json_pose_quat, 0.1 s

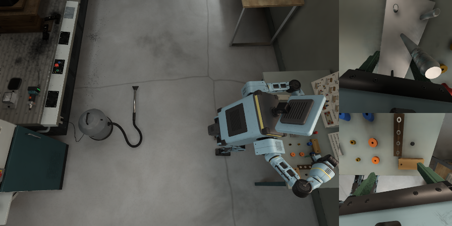R 440 -368 171, -1 0 -100, 24 -97 0, 110. L 478 -12 14, 1 1 -100, 100 0 1, 80. Base. Camera -657 -489 1793, -1 35 -94, 100 -3 -2
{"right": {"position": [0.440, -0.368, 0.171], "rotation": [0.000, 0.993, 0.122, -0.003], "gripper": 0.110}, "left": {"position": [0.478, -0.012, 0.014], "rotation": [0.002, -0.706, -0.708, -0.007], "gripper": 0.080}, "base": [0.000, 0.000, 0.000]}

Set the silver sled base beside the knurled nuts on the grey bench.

{"right": {"position": [0.439, -0.368, 0.171]}, "left": {"position": [0.478, -0.012, 0.012], "rotation": [-0.003, -0.706, -0.708, -0.004], "gripper": 0.096}}
